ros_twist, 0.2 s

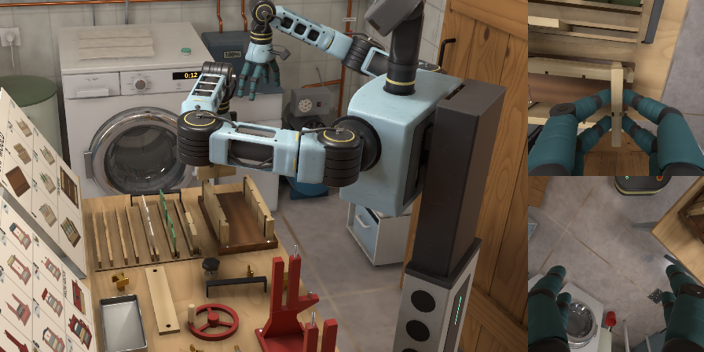R 538 -206 229, 0 0 -100, 0 100 0, 112, tips 19 -66 131, 19 66 131, -19 66 131, -19 -66 131. L 478 74 138, -1 1 -100, 81 -59 -1, 5, tips 19 11 130, 19 -10 130, -19 -10 131, -19 12 130. Base. Camera -449 1347 955, 46 -75 -48, -84 -54 4

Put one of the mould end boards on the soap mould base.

right_twist: {linear: {x: -0.001, y: -0.003, z: 0.000}, angular: {x: 0.00, y: 0.00, z: 0.00}}
right_gripper: {position: 0.112}
right_thumb: {thumb_x: 0.000, thumb_y: 0.000, thumb_z: 0.000}
right_index: {index_x: 0.000, index_y: 0.000, index_z: 0.000}
right_middle: {middle_x: 0.000, middle_y: 0.000, middle_z: 0.000}
right_ring: {ring_x: 0.000, ring_y: 0.000, ring_z: 0.000}
left_twist: {linear: {x: -0.035, y: -0.070, z: -0.029}, angular: {x: -0.03, y: 0.00, z: -0.17}}
left_gripper: {position: 0.000}
left_thumb: {thumb_x: 0.000, thumb_y: 0.000, thumb_z: 0.000}
left_index: {index_x: 0.000, index_y: 0.000, index_z: 0.000}
left_middle: {middle_x: 0.000, middle_y: 0.000, middle_z: 0.000}
left_ring: {ring_x: 0.000, ring_y: 0.000, ring_z: 0.000}
cmd_vel: {linear: {x: 0.000, y: 0.000}, angular: {z: 0.00}}
